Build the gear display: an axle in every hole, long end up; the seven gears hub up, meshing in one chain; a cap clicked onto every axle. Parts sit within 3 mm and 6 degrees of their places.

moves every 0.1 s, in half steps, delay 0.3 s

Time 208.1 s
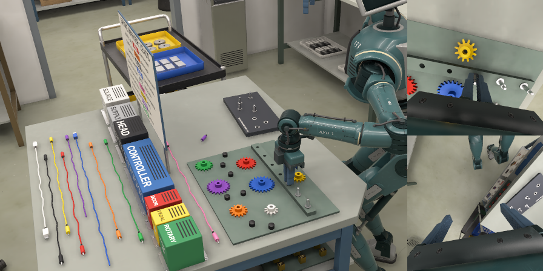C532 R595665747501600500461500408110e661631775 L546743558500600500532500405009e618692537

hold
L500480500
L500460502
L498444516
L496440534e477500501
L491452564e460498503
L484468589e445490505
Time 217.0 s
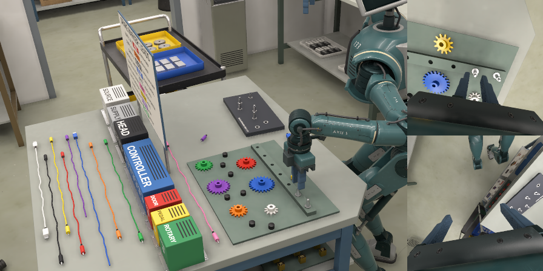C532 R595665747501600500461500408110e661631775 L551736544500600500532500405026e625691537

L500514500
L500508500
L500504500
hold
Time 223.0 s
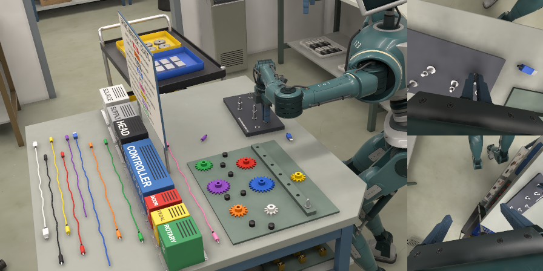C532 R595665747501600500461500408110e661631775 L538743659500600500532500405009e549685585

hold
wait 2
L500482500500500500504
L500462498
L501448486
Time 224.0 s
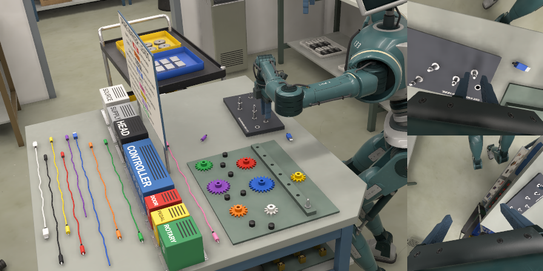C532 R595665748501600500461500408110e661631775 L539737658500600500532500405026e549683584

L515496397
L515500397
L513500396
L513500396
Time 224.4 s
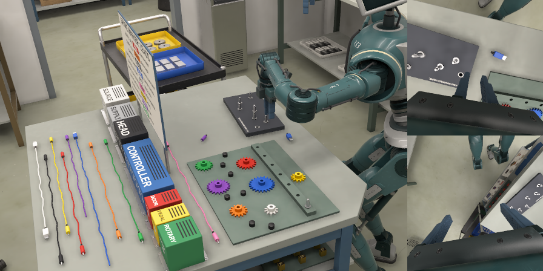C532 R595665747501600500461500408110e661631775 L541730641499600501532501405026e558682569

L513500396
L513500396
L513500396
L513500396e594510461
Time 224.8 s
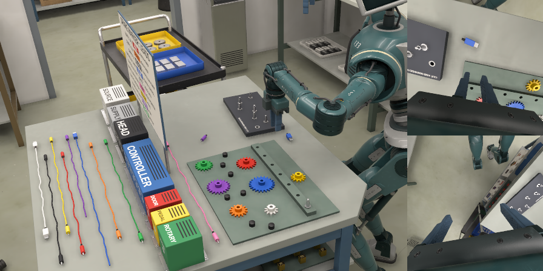C532 R595665747501600500461500408110e661631775 L544730619499600501532501405026e576683551

Re498504500 L513500396e590514470
L513500396e588512478
L513500396e582512485
L513502396
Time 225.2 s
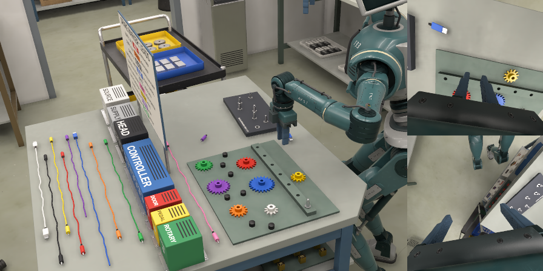C532 R595666747501600500461500408110e661631775 L547730596500600501532501405026e597684540

L513502396
L513500396
L513498396
L513500396e541508502
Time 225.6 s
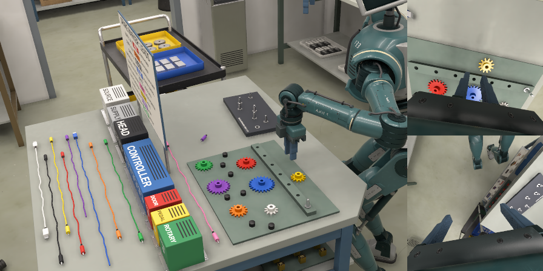C532 R595665747501600500461500408110e661631775 L550730573500600501532501405026e615687537

L513502398
L511504406
L509506420
L507510440
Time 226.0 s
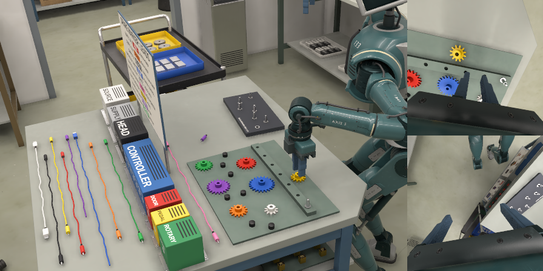C532 R595665747501600500461500408110e661631775 L553730550500600501532501405026e626688537

L504514458
L504512476
L501510488
hold
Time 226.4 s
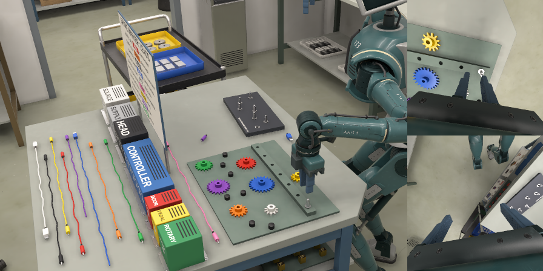C532 R595665747501600500461500408110e661631776 L556731533500600501532501405026e629688537

L500502500
hold
hold
hold
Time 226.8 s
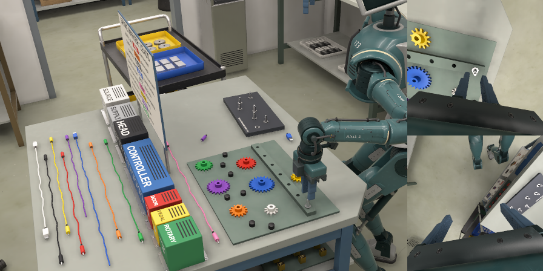C532 R595665747501600500461500408110e661631776 L556734529500600501532500405026e630687537

L500508500
L500518500
L500526500e504512501
L500530500
L500528500
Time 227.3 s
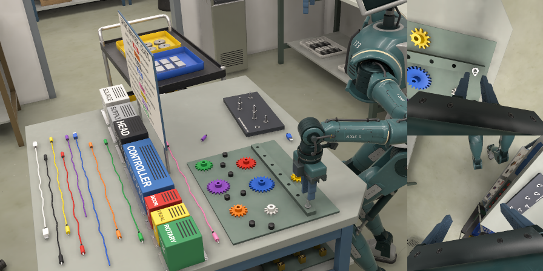C532 R595665747501600500461500408110e661631776 L556734530500600500532500405026e630687537

L500522500
L500514500
L500508500
L500504500
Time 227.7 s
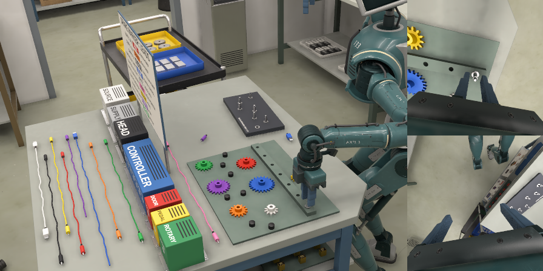C532 R595665747501600500461500408110e661631775 L556740530500600500532500405026e630689537

hold
hold
L500500500500500500474
hold
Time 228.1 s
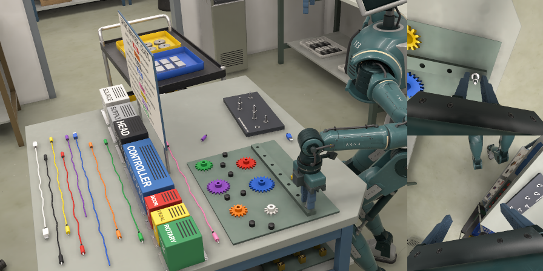C532 R595665747501600500461500408110e661631775 L556742530500600500532500405026e630689537

hold
hold
hold
hold
hold
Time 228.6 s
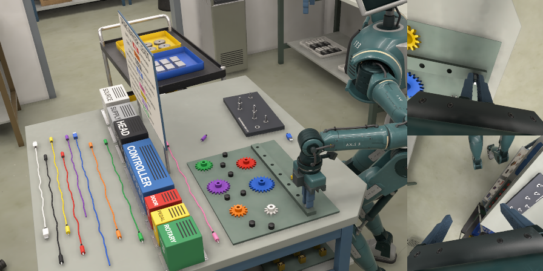C532 R595665747501600500461500408110e661631775 L556742529500600500532500405010e630689537

hold
L500482500
L500462502
L499448514
L495442530
L489450555
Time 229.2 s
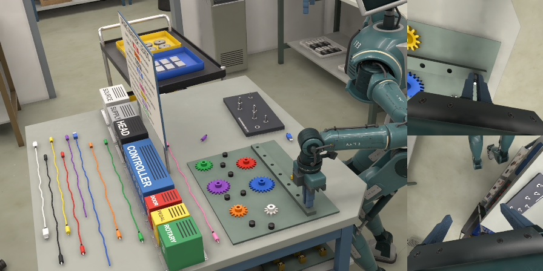C532 R595665747501600500461500408110e661631775 L556741529500600500532500405009e630689537

L483466578
L479484594e470484497
L478494600
L479500602
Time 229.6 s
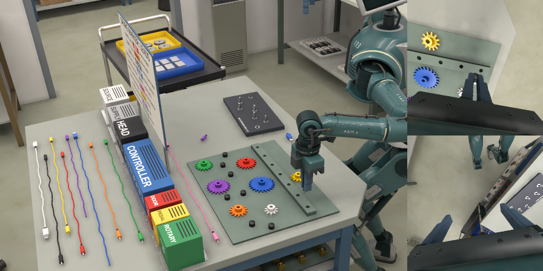C532 R595665747501600500461500408110e661631775 L555730536500600500532500405009e629687537

L479500604
L479500602
L479500602
L477500601
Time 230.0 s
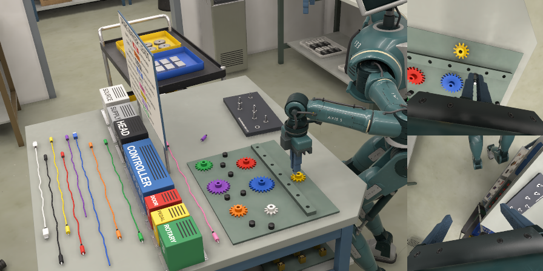C532 R595665747501600500461500408110e661631775 L550727557500600500532500405009e621684536

L477500601
L479498602
L480500600
L478500600
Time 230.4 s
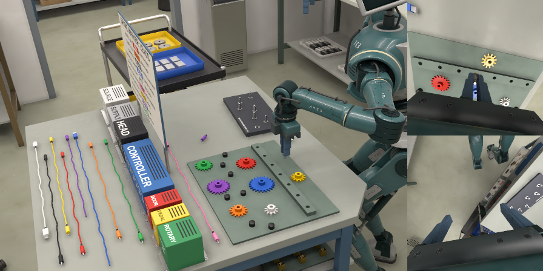C532 R595665747501600500461500408110e661631775 L545727579500600500532500405009e606683538

L477500601
L477500601
Re498500500 L480500600e415492560
L480498600
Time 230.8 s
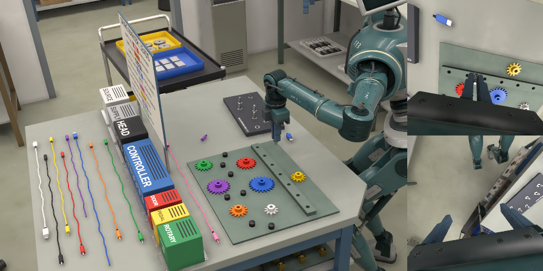C532 R595665747501600500461500408110e661631775 L540727601500600500532500405009e587684544

L478498600
L477502601
L478506600
L481516586
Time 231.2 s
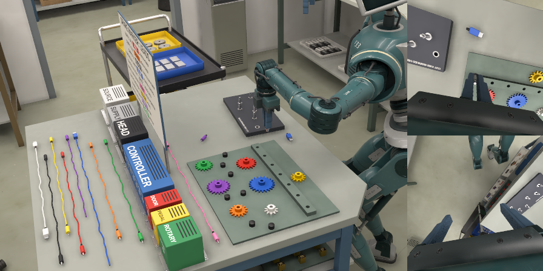C532 R595665747501600500461500408110e661631775 L535727623500600500532500405009e568683557

L485528568
L491534543
L496534524e489506518
L498526510
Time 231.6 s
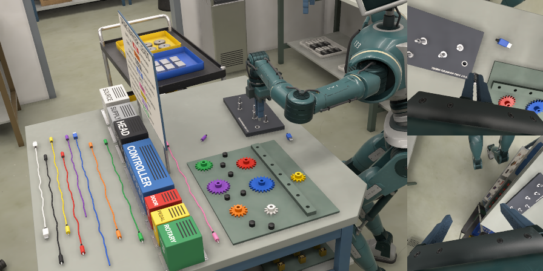C532 R595665748501600500461500408110e661631775 L531729644500600500532500405009e554683574

L498516501
L500508500
hold
hold
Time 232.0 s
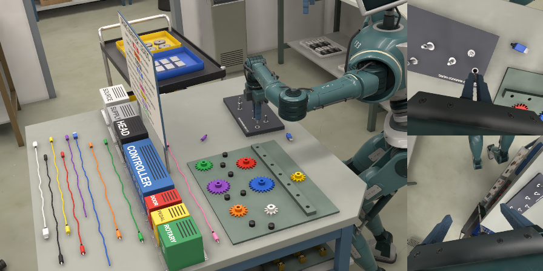C532 R595665747501600500461500408110e661631775 L529736651500600500532500405009e551685580

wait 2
L500508498
L500516498
L500518500
L500514500
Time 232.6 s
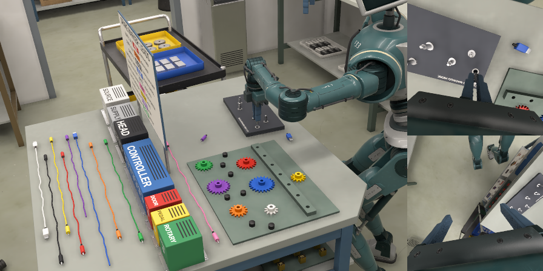C532 R595665747501600500461500408110e661631775 L529737651500600500532500405009e551685580

L500514500
L500516500
L500514500
L500512500
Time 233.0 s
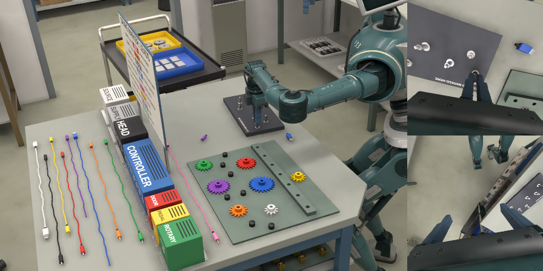C532 R595665747501600500461500408110e661631775 L529740651500600500532500405009e551687580

hold
hold
hold
L500502500500500500513
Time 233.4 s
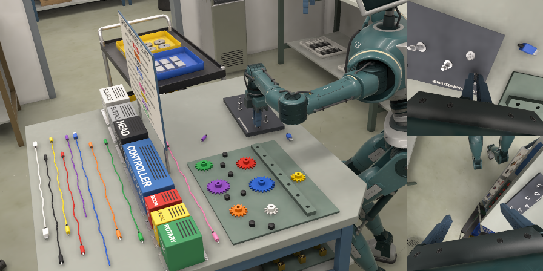C532 R595665747501600500461500408110e661631775 L529743651500600500532500405009e552688580

hold
hold
hold
hold
hold
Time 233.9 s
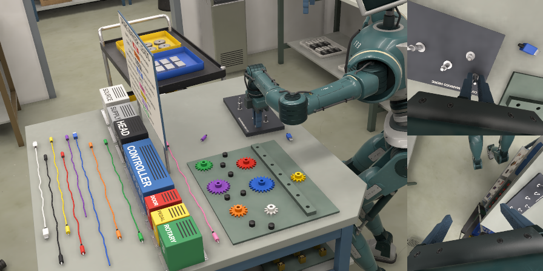C532 R595665747501600500461500408110e661631775 L529743651500600500532500405018e552688580

L500482500500500500514
L499462498
L491448485
L485448468
L473460442
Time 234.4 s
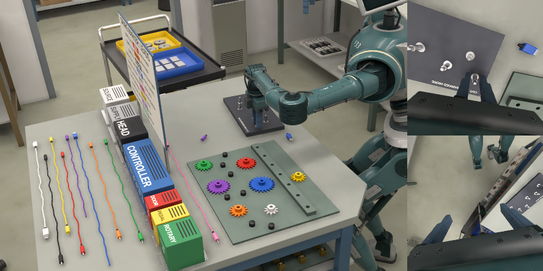C532 R595665747501600500461500408110e661631775 L529742651500600500532500405022e552688580

L464478421
L458490409e535494449
L455496405e537494449
L455500405e533500457
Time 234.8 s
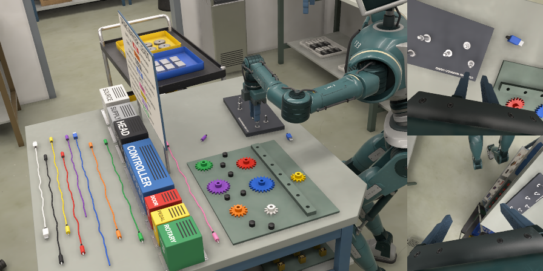C532 R595665748501600500461500408110e661631775 L526732644500600500532500405031e554684575

L456502403e531500464
L456500403
L456500403
L455500405
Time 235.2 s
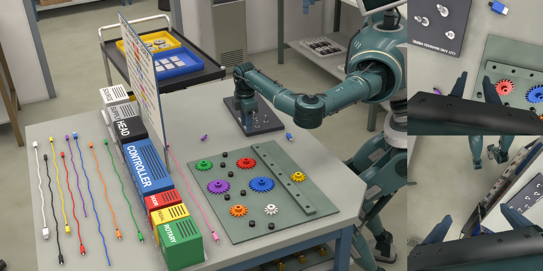C532 R595665747501600500461500408110e661631775 L517731623500600501532500405036e562684564

L453500404
L455500405
L456502403
L456502403
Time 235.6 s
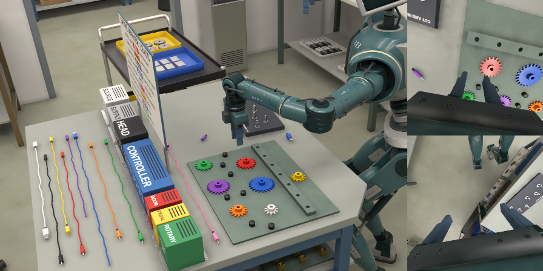C532 R595665747501600500461500408110e661631775 L507731602500600501532501405036e567684558

L455504405
L461514416e489496512
L467522432e487498511
L478530455e490504508
